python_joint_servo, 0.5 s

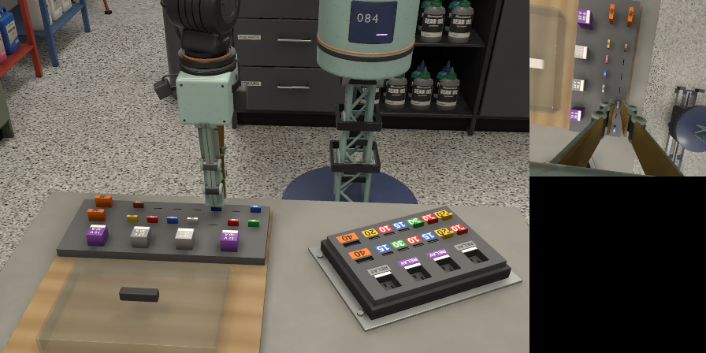R joints 22 62 80 0 38 -111, 881 -340 69, 0 0 -100, -100 1 0, 16. Torso joints 285. Base. Camera 1729 -198 659, -84 -5 -55, -6 100 0
arm.servo_j([0.381, 1.078, 1.403, 0.002, 0.663, -1.943])
arm.gripper.move(0.016)
torso.move(0.285)
base.move(0.000, 0.000, 0.000)

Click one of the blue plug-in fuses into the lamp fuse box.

arm.servo_j([0.381, 1.096, 1.400, 0.002, 0.648, -1.943])
